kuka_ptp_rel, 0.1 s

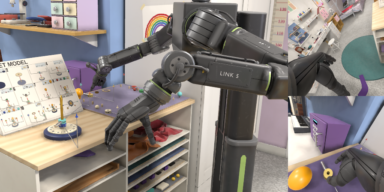R joints 24 66 -42 70 25 -56 126, 491 -633 58, 44 -5 -90, -12 -99 0, 27, tips 12 12 104, 12 66 105, 6 37 63, -8 34 55, -18 33 50. L joints 115 134 -113 134 66 -62 14, 287 470 217, 0 0 -100, -99 -17 0, 81, tips 13 10 103, 18 -89 104, 3 -90 105, -11 -90 102, -24 -88 86. Torso joints 810. Base. Camera 294 1178 525, -5 -96 -27, -100 4 2

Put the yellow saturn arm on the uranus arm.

R: PTP_REL {A1 0.61, A2 -1.60, A3 -0.21, A4 -2.39, A5 -0.81, A6 1.06, A7 -0.41}
R: GRIP(27.2)
